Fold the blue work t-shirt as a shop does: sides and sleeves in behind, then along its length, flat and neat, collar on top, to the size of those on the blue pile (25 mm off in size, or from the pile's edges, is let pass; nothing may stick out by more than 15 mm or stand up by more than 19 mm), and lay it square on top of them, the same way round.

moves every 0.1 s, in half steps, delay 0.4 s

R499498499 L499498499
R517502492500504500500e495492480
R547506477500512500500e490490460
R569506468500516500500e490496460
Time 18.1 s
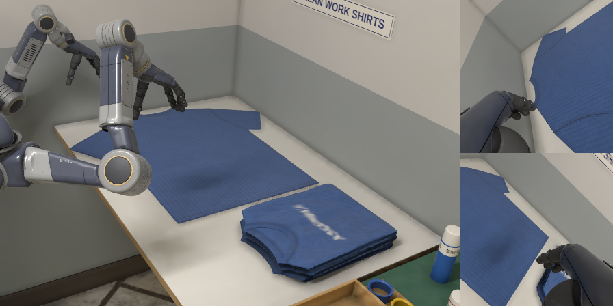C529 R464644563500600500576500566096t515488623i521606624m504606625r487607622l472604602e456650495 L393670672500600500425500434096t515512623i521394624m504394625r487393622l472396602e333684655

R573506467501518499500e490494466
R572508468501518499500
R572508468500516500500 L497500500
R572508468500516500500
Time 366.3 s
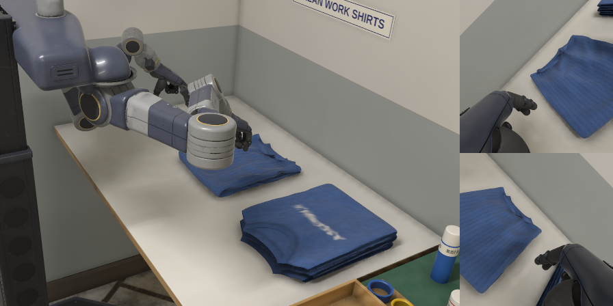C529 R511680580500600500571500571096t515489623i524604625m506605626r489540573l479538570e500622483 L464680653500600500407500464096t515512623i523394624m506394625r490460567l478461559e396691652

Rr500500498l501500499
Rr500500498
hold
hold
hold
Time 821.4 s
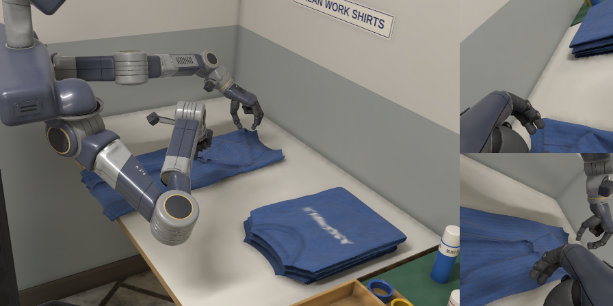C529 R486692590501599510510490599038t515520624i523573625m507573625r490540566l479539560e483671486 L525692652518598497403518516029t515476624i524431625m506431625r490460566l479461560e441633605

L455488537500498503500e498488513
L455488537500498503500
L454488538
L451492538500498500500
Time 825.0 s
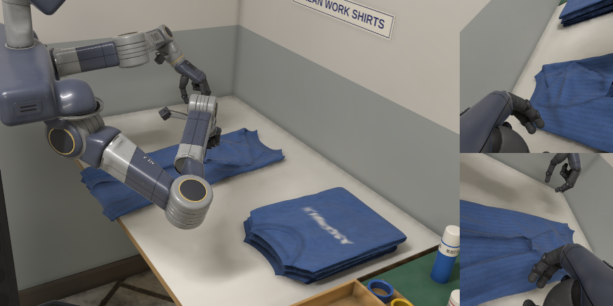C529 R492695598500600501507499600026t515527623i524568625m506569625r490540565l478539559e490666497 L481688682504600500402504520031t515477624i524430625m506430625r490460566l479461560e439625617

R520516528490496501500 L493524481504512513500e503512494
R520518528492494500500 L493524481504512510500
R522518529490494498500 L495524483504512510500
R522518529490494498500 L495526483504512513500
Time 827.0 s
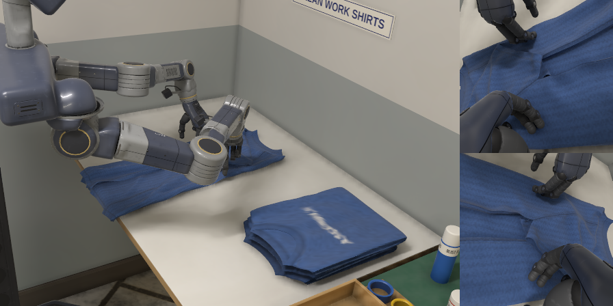C529 R510718620503596473490527596032t515523624i524570625m506570625r490540566l478539560e495662534 L478718667473595515418469548031t515477624i524430625m506430625r490460566l479461560e441643608

hold
R497500500
Ri500500501
Rm501500500 L496500501
R499500496 L496500504
L493498507
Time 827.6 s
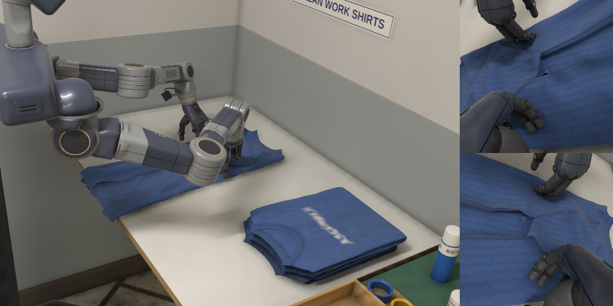C529 R510719620503596473490527596031t515523624i524570625m506570625r490540566l478539560e495663534 L478719667474595515417470548031t515477624i524431625m506430625r490460566l479461560e441644608

R500500497 L493498507
R500500497i499501500 L494500508i500499500
R502500496 L494500508
Rm499500500 L493498507
R500500494 L493498507
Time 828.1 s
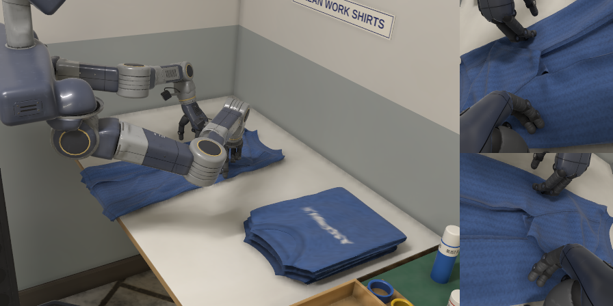C529 R510719620503596473490527596031t515523624i524569626m507570625r490540566l478539560e495663534 L477719668474595515418470548031t515477624i524431625m506430625r490460566l479461560e441644609

Ri500501499 L494500505
R500500497 L494500505
R500500497 L493500507i500501500
R500498497i501500500 L493500507
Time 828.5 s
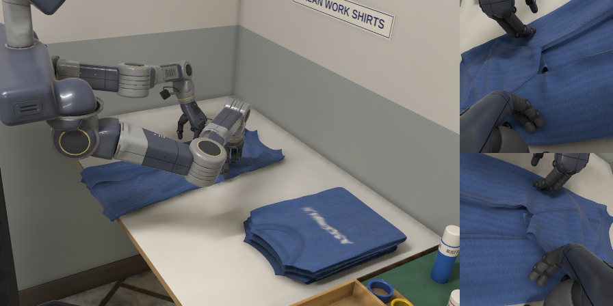C529 R511719619503596473490527596032t515523624i523570626m506570625r490540566l478539560e495663534 L477719670474595515417470548032t515477624i524429625m506430625r490460566l479461560e441644610

R500498497 L493498507
R500500497i501499501 L493498507
R499500496 L493500507e500498508
R499500496 L493500507e500498508
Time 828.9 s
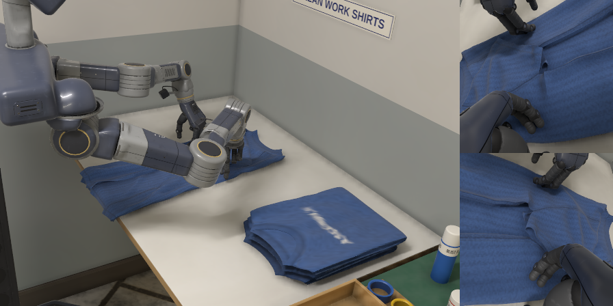C529 R511719619503596473490527596032t515523624i523571625m506570625r490540566l478539560e495663533 L476719671474595515418470548032t515477624i524430625m506430625r490460566l479461560e441644611

R502500496i500499500 L493498507e500500508
Ri499499500m500499501 L494498505e500502508
R500494497 L497494503e500494506
R497486497i499499500 L497486500e500492503
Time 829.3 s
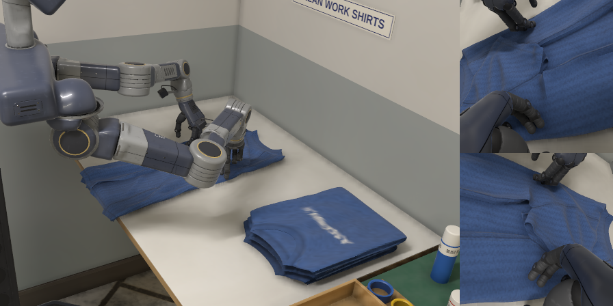C529 R511719618503596473490527596032t515523624i524571626m506570625r490540566l478539560e495663533 L475719673474595515417470548031t515477624i524430625m506430625r490460566l479461560e441644612

R499478499m501500500 L497478500
R497474500m500500499 L499474499
R496472501 L499474499
R497472500i500501500 L497474500
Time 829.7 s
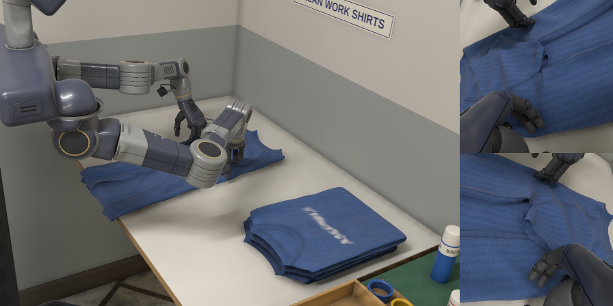C529 R512718618503596473490527596031t515523624i524570626m506570626r490540566l478539560e495663532 L474718674474595515417470548031t515477624i524430625m506430625r490460566l479461560e441643613

R500474500501504501500m500501500e503484500 L499474501500496497500
R504474502503508500500 L503474503497492494500
R507474504504510499500 L507474504497490494500
R511474506506512500500 L511476506497490494500
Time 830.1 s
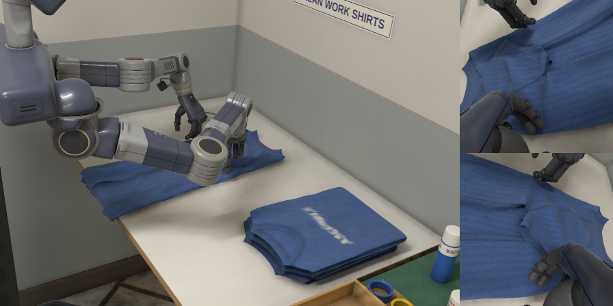C529 R512713618503596473490527596031t515523624i523569626m506569625r490540566l478539560e496661532 L474713674474595515417470548031t515477624i524430625m506430625r490460566l479461560e441641613

R515476508506512500500 L515476508496490493500
R520478509506510500500 L520476509496490493500
R521478511506510500500 L522478512497490494500
R522480512504510499500 L522482512499490493500
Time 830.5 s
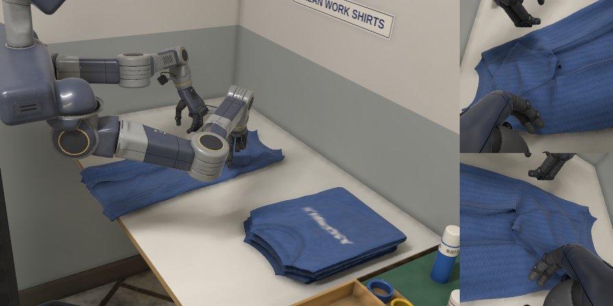C529 R513708619502597475496525597032t515523624i523570626m506570625r490540566l478539560e497658532 L475708675476596512414473543031t515477624i524430625m506430625r490460566l479461560e441638613

R524482513504508499500 L524484511499490493500
R521486513504508499500 L524486511497492494500e498492524
R519488512504508499500 L521488511499494496500
R518490510503506500500 L518490508499494496500
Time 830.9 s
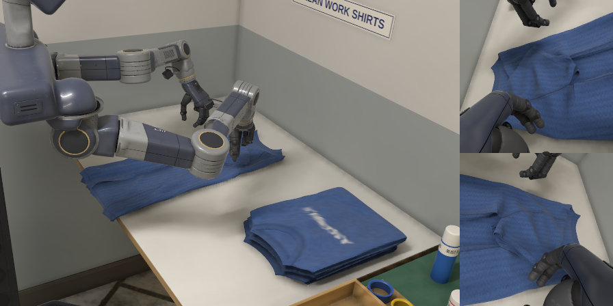C529 R518703621499598479504521598032t515523624i523570626m506570625r490540566l478539560e497656532 L480703677480598508410478537031t515477624i524430625m506430625r490460566l479461560e441636615

R511494506 L510494505
L501498501
R497498500501500499500
hold
